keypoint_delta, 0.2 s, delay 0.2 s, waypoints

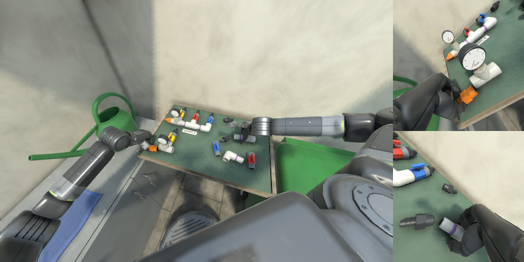R 249 558 432, 0 100 0, 20 0 98, 31, tips 15 15 124, 16 78 126, 6 43 72, -10 40 63, -22 39 56. L -243 561 371, -1 100 0, -28 0 -96, 6, tips 17 -31 124, 16 -59 125, 6 -45 62, -10 -43 56, -22 -41 51. Base. Head -20 49. Camera 599, 0 76 65, 100 0 0

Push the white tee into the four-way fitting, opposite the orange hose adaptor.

R500492500501500504499500496t500500500i499501500m500500503r500500503l501500502 L499500500504500506501500495t502482494i502517494m500500500r500500500l500500500 B500500500 E501499
